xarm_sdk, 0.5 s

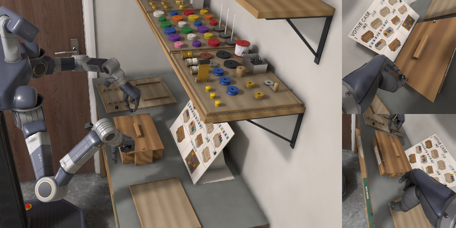R 423 -299 972, 0 0 -100, 68 74 0, 42, tips 15 8 124, 15 86 126, 7 43 74, -10 40 66, -21 39 60. L 528 70 952, 0 1 -100, -84 53 0, 5, tips 16 -33 124, 16 -61 125, 7 -45 63, -10 -43 56, -22 -42 51. Base. Camera 269 -1533 2026, 23 80 -56, 97 -24 5
right.set_servo_cartesian([422.9, -299.3, 972.3, -179.9, 0.0, 137.5])
right.set_gripper_position(371)
right.move_thumb(15.0, 7.7, 124.4)
right.move_index(15.2, 85.8, 125.6)
right.move_middle(6.6, 43.4, 73.7)
right.move_ring(-9.7, 40.0, 65.9)
right.move_little(-21.4, 39.3, 59.8)
left.set_servo_cartesian([528.5, 69.9, 951.6, 179.7, 0.3, -122.3])
left.set_gripper_position(44)
left.move_thumb(15.9, -32.9, 124.2)
left.move_index(16.0, -60.7, 125.2)
left.move_middle(6.6, -44.8, 63.0)
left.move_ring(-9.8, -43.2, 55.9)
left.move_little(-21.9, -41.7, 50.7)
base.move(0.0, 0.0, 0.0)

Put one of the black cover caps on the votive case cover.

right.set_servo_cartesian([422.8, -299.2, 972.3, -179.9, 0.0, 137.5])
right.set_gripper_position(373)
right.move_thumb(15.0, 7.9, 124.5)
right.move_index(15.3, 86.0, 125.6)
right.move_middle(6.6, 43.5, 73.9)
right.move_ring(-9.8, 40.3, 65.2)
right.move_little(-21.2, 39.3, 59.8)
left.set_servo_cartesian([528.8, 71.5, 930.1, 179.7, 0.3, -122.3])
left.set_gripper_position(0)
left.move_thumb(17.1, -42.6, 121.6)
left.move_index(16.7, -51.3, 121.8)
left.move_middle(6.5, -44.4, 63.2)
left.move_ring(-10.1, -42.7, 55.8)
left.move_little(-21.5, -41.7, 50.6)
